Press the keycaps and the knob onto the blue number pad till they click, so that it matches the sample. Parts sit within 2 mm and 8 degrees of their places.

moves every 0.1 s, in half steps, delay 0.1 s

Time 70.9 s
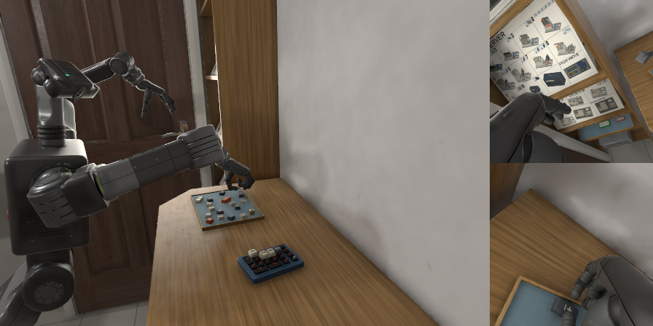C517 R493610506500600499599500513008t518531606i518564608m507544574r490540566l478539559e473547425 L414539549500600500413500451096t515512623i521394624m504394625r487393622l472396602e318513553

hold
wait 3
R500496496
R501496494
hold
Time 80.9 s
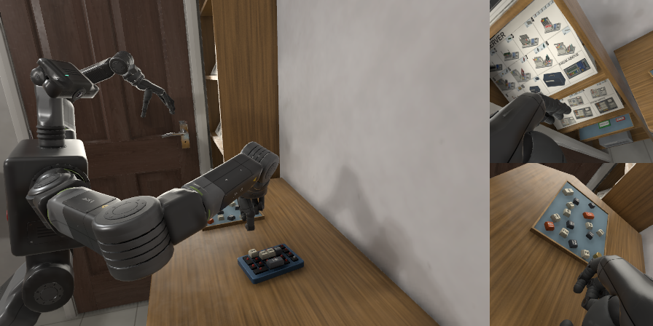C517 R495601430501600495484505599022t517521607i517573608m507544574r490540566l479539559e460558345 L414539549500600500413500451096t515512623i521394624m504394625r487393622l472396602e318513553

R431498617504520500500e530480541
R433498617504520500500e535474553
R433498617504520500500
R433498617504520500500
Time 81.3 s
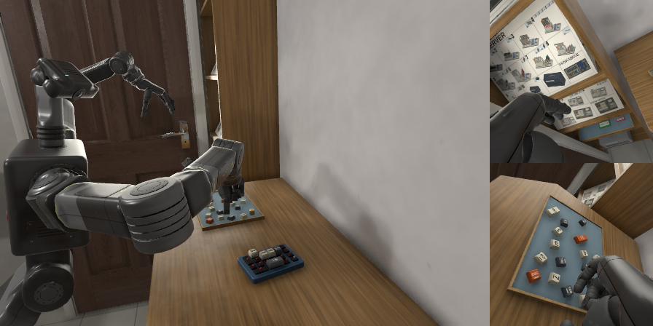C517 R482601451500600496497504600022t517521606i517573608m507544574r490540566l479539559e465555352 L414538549500600500413500451096t515512623i521394624m504394625r487393622l472396602e318513553

R431500615504520502500e539466593
R431500615504520500500e532458605
R433500615504520500500e529460616
R434512613504520500500
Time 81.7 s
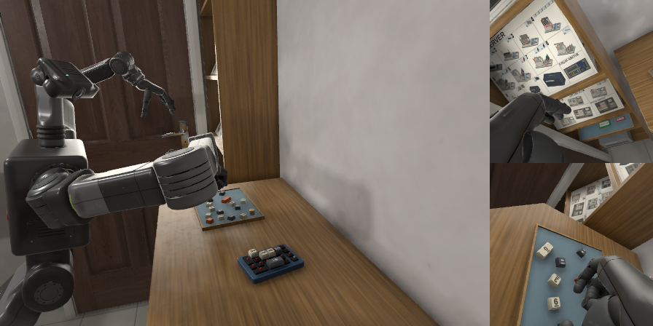C517 R466601479500600498513502599022t517521606i517573608m507544574r490540566l479539559e475545379 L414539549500600500413500451096t515512623i521394624m504394625r487393622l472396602e318513553

R440528604502518500500
R453534579502514500500
R471534549502510500500
R486526521
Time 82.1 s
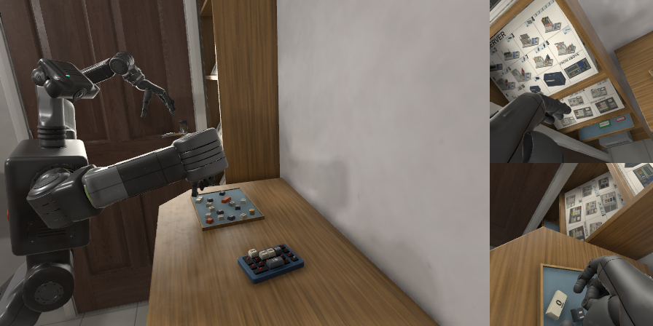C517 R456608497499600499524501597022t517521606i517573608m507544574r490540566l479539559e477544400 L414539550500600500413500451096t515512623i521394624m504394625r487393622l472396602e318513553

R496516504
R500508498
hold
hold
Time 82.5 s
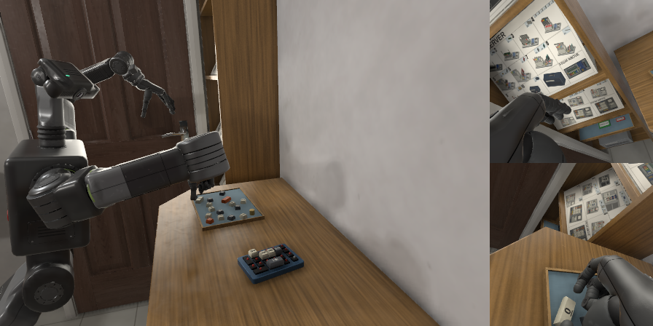C517 R455611498499600499524501597022t517521606i517573608m507544574r490540566l479539559e477546402 L414539549500600500413500451096t515512623i521394624m504394625r487393622l472396602e318513553

hold
hold
hold
R499498494
hold
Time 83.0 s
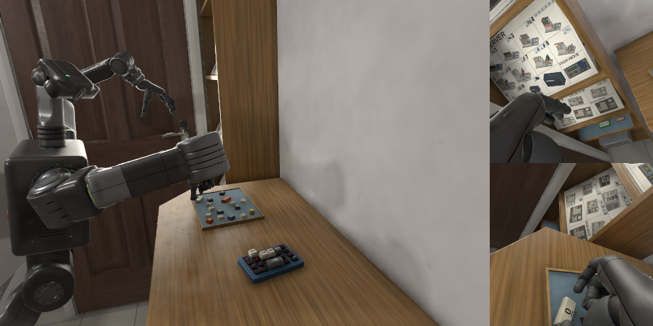C517 R455611498499600500524501597022t517521606i517573608m507544574r490540566l479539559e477546402 L414539549500600500413500451096t515512623i521394624m504394625r487393622l472396602e318513553

hold
R500498496
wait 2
R500506498e500498500
R500516498e500502504
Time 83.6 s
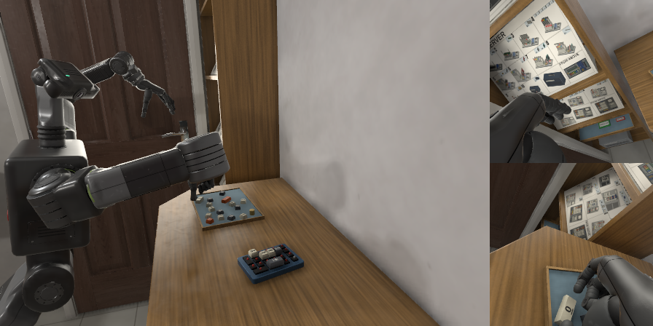C517 R455611498499600499524501597022t517521606i517573608m507544574r490540566l479539559e477546401 L414539549500600500413500451096t515512623i521394624m504394625r487393622l472396602e318513553

R498516496
R498510496
R500502498
hold
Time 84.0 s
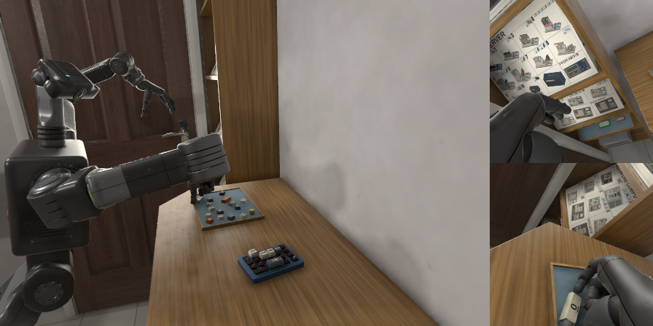C517 R455614497499600499524501597022t517521606i517573608m507544574r490540566l479539559e478547402 L414539549500600500413500451096t515512623i521394624m504394625r487393622l472396602e318514553

R500498498502500498500
Rt500503500i500497500
Rt500505500i500495500
Ri500495500
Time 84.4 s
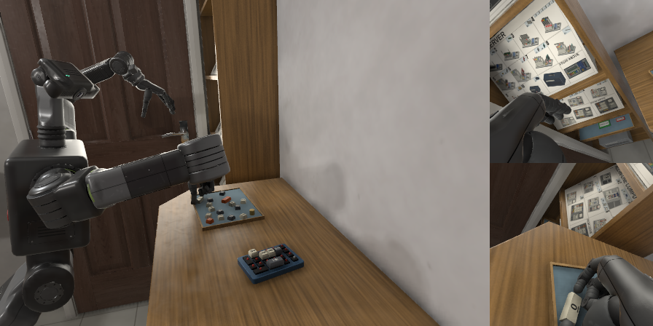C517 R455614498500600500524500597020t517522606i517571608m507544574r490540566l479539559e478547402 L414539549500600500413500451096t515512623i521394624m504394625r487393622l472396602e318514553

Rt500499500i500499500
Rt500503499i501496498r500500499
Rt500507497i501492496m500500497r500500497l500500497
Rt501510497i502490496l501500497
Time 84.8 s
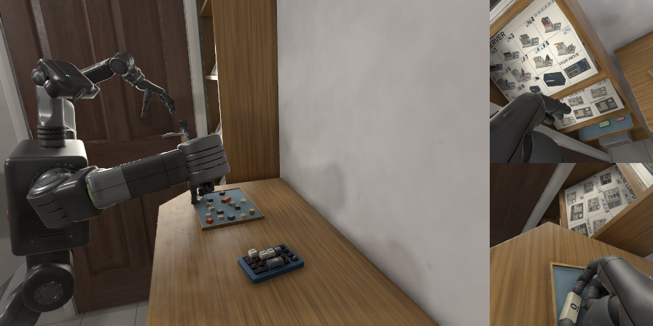C517 R455614498500600500524500597019t517522607i517570608m507544574r490540566l479539559e478547402 L414539549500600500413500451096t515512623i521394624m504394625r487393622l472396602e318513553

Rm500500497r500500497
Rt501511496i502489496m500500497r500500497l501501498
Rm500500497l500500498
Rm500500497r500500497l500500498
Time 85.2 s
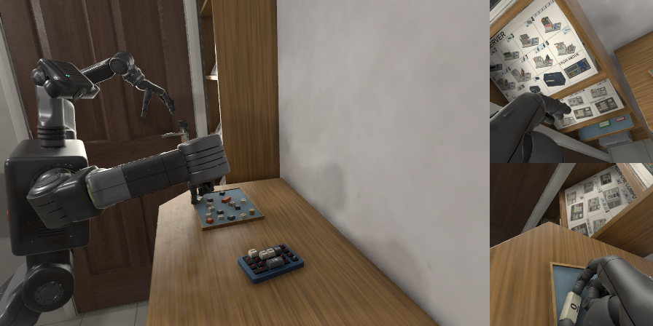C517 R455614497500600500524500597019t517523607i517570608m507544570r490540562l479540556e478547402 L414539549500600500413500451096t515512623i521394624m504394625r487393622l472396602e318513553

R498496498m500500497r500500497l500500498
R498484498
R500472496m500500497r500501497l500501498
R503462490500506500500
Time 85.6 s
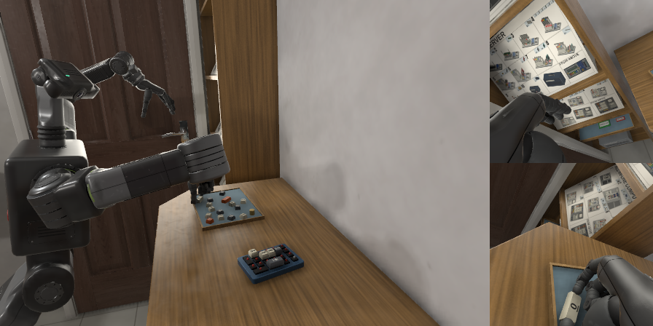C517 R455613498500600500524500597019t517523607i517570608m507544566r490540559l479540553e477547402 L414539549500600500413500451096t515512623i521394624m504394625r487393622l472396602e318514553

R506456479500512500500
R513452465500522500500m500501498r499501499l500501499
R520456452500532500500
R523472446500536500500e490476459
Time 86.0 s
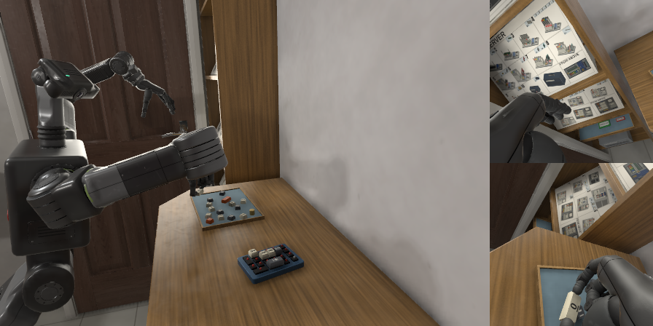C517 R457603492500600500536500593019t517523607i517570608m507545563r490541557l478541552e476541394 L414539549500600500413500451096t515512623i521394624m504394625r487393622l472396602e318514553

R523488446500536500500r500501499e492482459
R523498444500538500500
R523500446498538500500
R523498446498538500500
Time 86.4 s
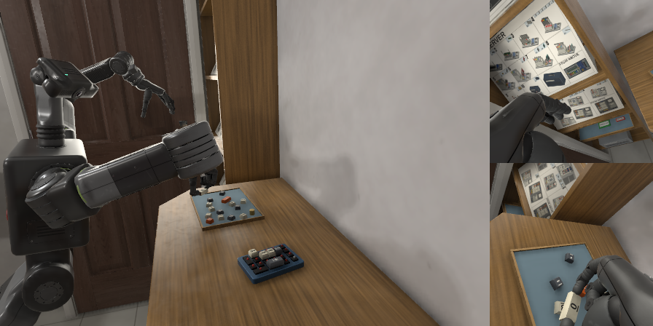C517 R463601481500600500561500580020t517523607i517570608m507545563r490542556l478542551e474539386 L414539549500600500413500451096t515512623i521394624m504394625r487393622l472396602e318513553

R523498444500538500500
R523498444500538500500
R523498446498536500500e491492471
R523498446498536500500
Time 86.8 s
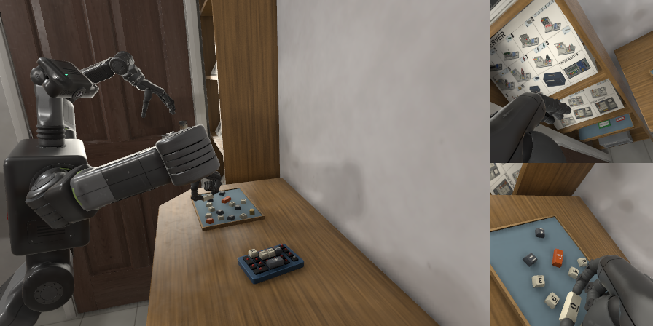C517 R467601470500600501578500562020t517523607i517570608m507545563r490542556l478542551e473539380 L414539549500600500413500451096t515512623i521394624m504394625r487393622l472396602e318513553

R523498446500538500500
R523500446500538500500
R523500446498538500500
R523498446498538500500
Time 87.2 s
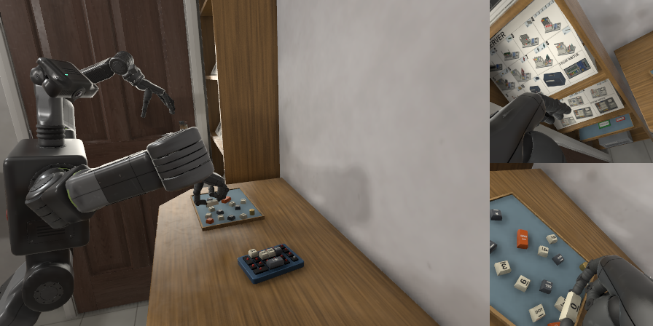C517 R472601459500600501593500538020t517523607i517570608m507545563r490542556l478542551e472539374 L414539549500600500413500451096t515512623i521394624m504394625r487393622l472396602e318513553

R523498446498536498500e490496477
R523498446500536498500
R523498446500538500500
R523498446498538500500
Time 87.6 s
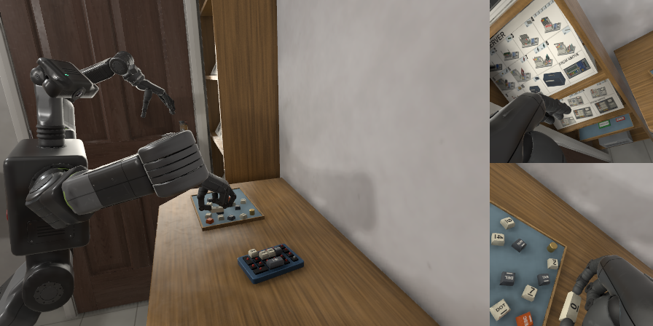C517 R477601447500600500599500511020t517523607i517570608m507545563r490542556l478542551e470540368 L414539549500600500413500451096t515512623i521394624m504394625r487393622l472396602e318513553

R523498446498538500500
R523498446500538500500
R523498446500538500500
R523500446498538500500e490502477
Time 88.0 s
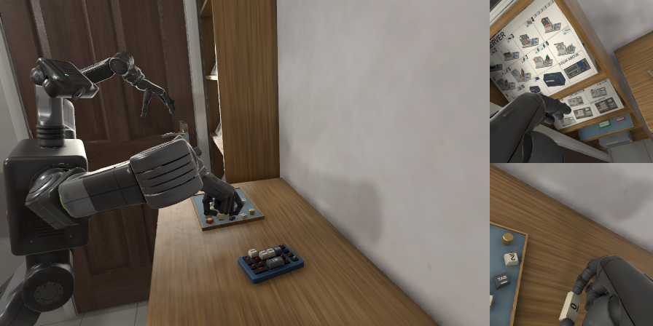C517 R483601434500600501598500479020t517523607i517570608m507545563r490542556l478542551e467543360 L414539549500600500413500451096t515512623i521394624m504394625r487393622l472396602e318513553

R523500446498536500500
R523498446500536500500
R523498446500538500500
R523498446498538500500
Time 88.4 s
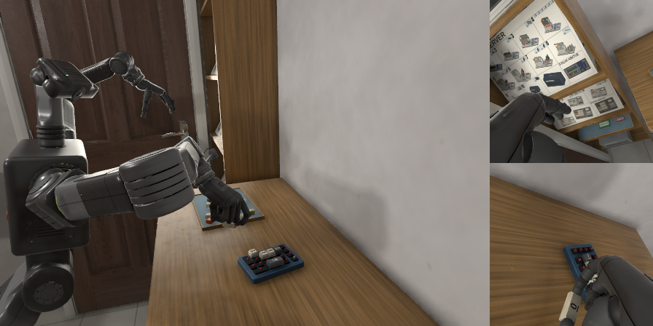C517 R488601424500600500590501456020t517523607i517570608m507545563r490542556l478542551e465544356 L414539549500600500413500451096t515512623i521394624m504394625r487393622l472396602e318513553

R523498446498538498500
R523498448500538498500
R523500448500538500500
R521502448500538500500e491506487
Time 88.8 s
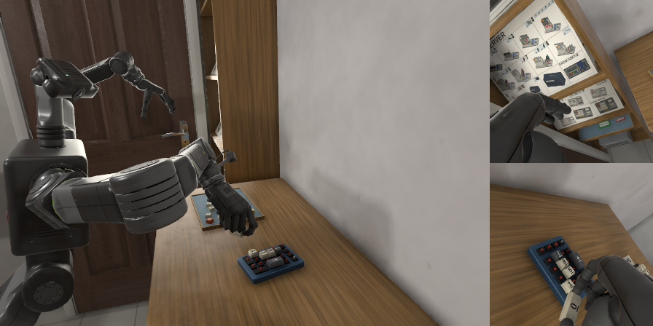C517 R494601411500600501571500430020t517523607i517570608m507545563r490542556l478542551e462547351 L414539549500600500413500451096t515512623i521394624m504394625r487393622l472396602e318513553

R519504450498536500500e493506489
R516514462498536500500e500506496
R510526477500534500500e507508507
R505526489500526500500e509506511
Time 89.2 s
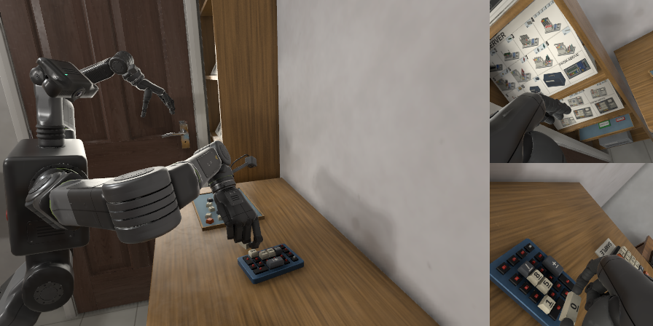C517 R497603402500600500552500415020t517523607i517570608m507545563r490542556l478542551e462548349 L414539549500600500413500451096t515512623i521394624m504394625r487393622l472396602e318513553

R500516498498516500500e509502511
R498506500500508498500e505498510
hold
R498498500500500500500
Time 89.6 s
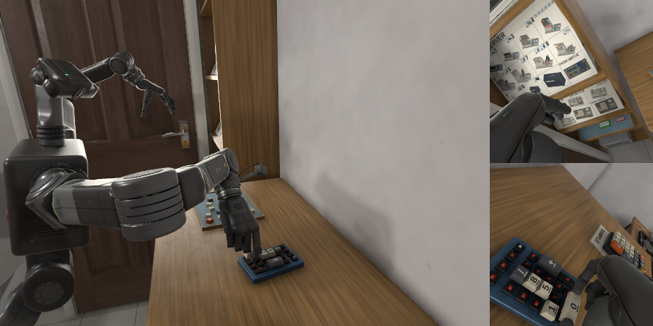C517 R498607401500600500540500408020t517523607i517570608m507545563r490542556l478542551e463549351 L414539549500600500413500451096t515512623i521394624m504394625r487393622l472396602e318513553

hold
R500498500
R500504500500498500500
R500508500
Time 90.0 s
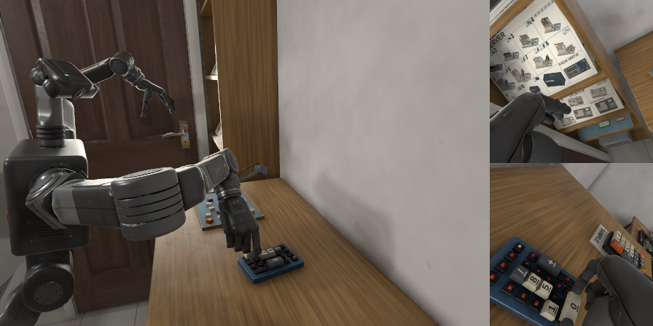C517 R498607401500600500540500408020t517523607i517570608m507545563r490542556l478542551e463549351 L414539549500600500413500451096t515512623i521394624m504394625r487393622l472396602e318513553

R500510500
R500508500
R500506500
R500506500
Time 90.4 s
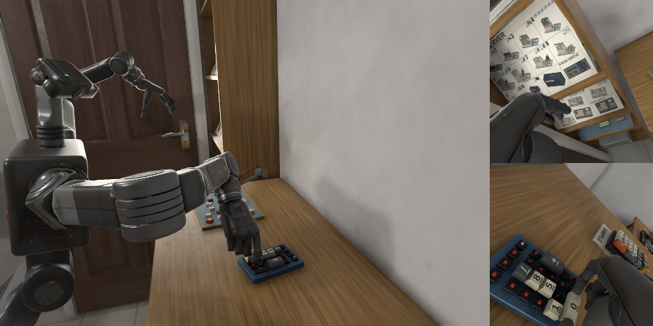C517 R498610401500600500540500409020t517523607i517570608m507545563r490542556l478542551e463550351 L414539549500600500413500451096t515512623i521394624m504394625r487393622l472396602e318513553

R498506500
R498508498
R500510498
R500514498
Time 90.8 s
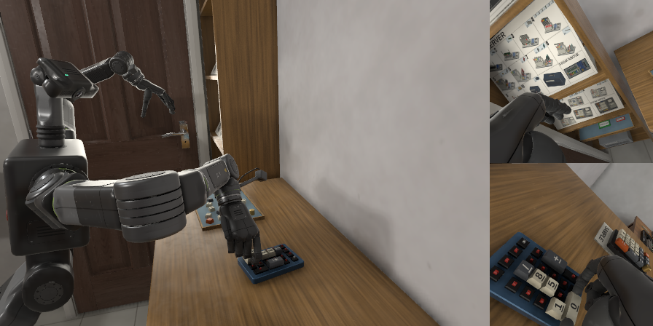C517 R498611401500600500541500409020t517523606i517570608m507545563r490542556l478542551e464550351 L414539549500600500413500451096t515512623i521394624m504394625r487393622l472396602e318513553

R500514498
hold
hold
R500504498
R500496498t501508498i501491497r500501500
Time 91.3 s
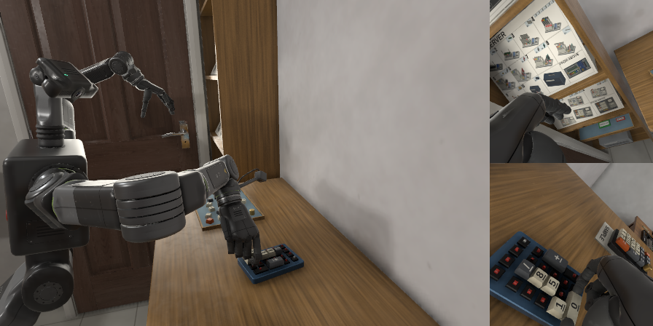C517 R498611401500600500541500409020t517523606i517570608m507545563r490542556l478542551e464550351 L414539549500600500413500451096t515512623i521394624m504394625r487393622l472396602e318513553

R500496498t500503499i500497499r500501500
Rt500500499i500501500r500499500
Rt500498500i500502500r500499500
hold
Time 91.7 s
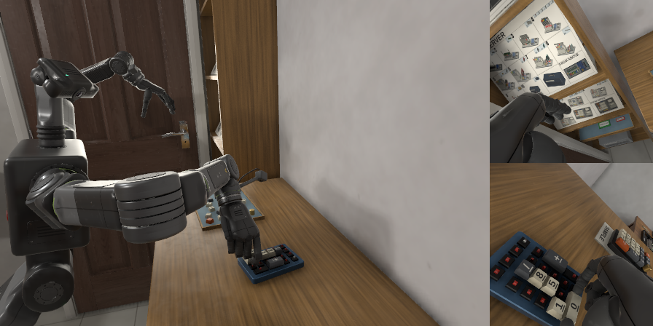C517 R498611401500600500541500409021t517522606i517571608m507545563r490542556l478542551e464550351 L414539549500600500413500451096t515512623i521394624m504394625r487393622l472396602e318513553

Rt500498500
R498494498t499500500i500501500m500499504r500499502l500499502
R498484500m500499506r500499506l500499503
R498474504t500503500i500497500m499499511r500499509l501498508
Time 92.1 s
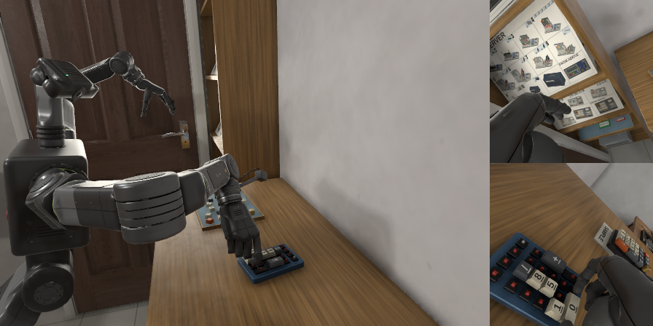C517 R498610400500600500540500409022t517521606i517572608m507544566r490541559l478541553e463550351 L414539549500600500413500451096t515512623i521394624m504394625r487393622l472396602e318513553

R496464516500496500500t500505500i500495500
R491458537500492500500i500495500
R487466570500486500500i501495500e521456554
R481478596500482500500t501502500i501495500e528444578
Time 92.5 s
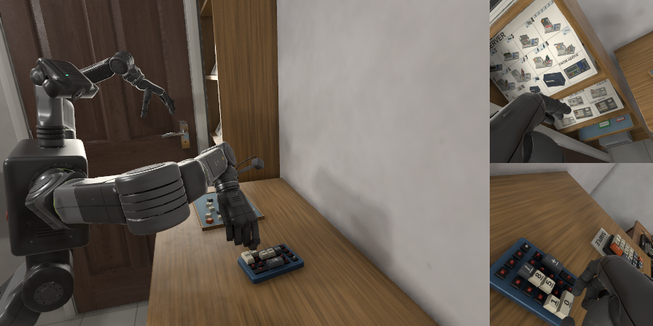C517 R497602409500600500546500411015t517526606i517567608m506544574r490541566l479539559e466545357 L414539549500600500413500451096t515512623i521394624m504394625r487393622l472396602e318513553

R478488611500480500500t501502500e529448594
R477496613500480500500t501502500e524450602
R477498613500480500500t500503500e518458605
R475496613502480500500t500501500i500498499e514472605
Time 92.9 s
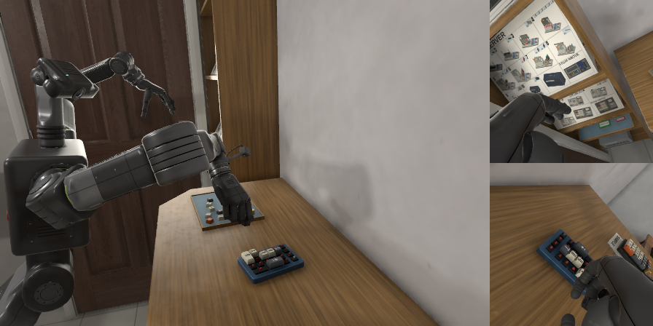C517 R493601430500600499557499418011t518528606i518564608m506544574r490541566l479539560e470536373 L414539549500600500413500451096t515512623i521394624m504394625r487393622l472396602e318513553

R475498613502478502500t500501500i499500500
R477498613502478500500t500501500
R477500613502478500500i500501500
R476498611502480500500e494498601
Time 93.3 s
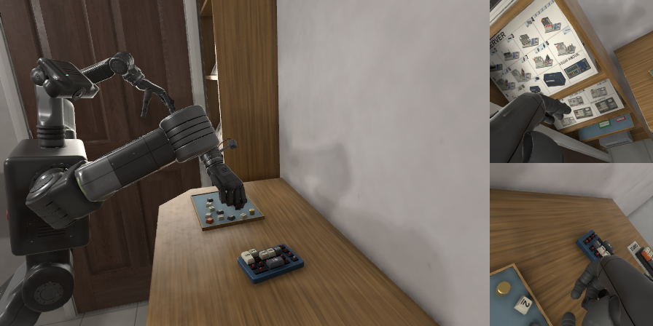C517 R487601458500600500571500429009t518530606i518564608m506544574r490541566l479539560e473532401 L414539549500600500413500451096t515512623i521394624m504394625r487393622l472396602e318513553

R477498613500478500500e487498598
R476500611500478500500e481502598
R476514609502480500500
R478528603502480500500
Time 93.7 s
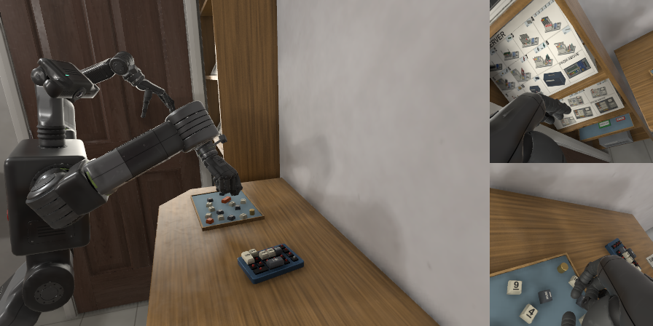C517 R483601479500600499580499439008t517530606i518564608m506544574r490541566l479539560e470532417 L414539550500600500413500451096t515512623i521394624m504394625r487393622l472396602e318513553

R483536576502484500500
R490532545502490500500
R496524518
R500516504
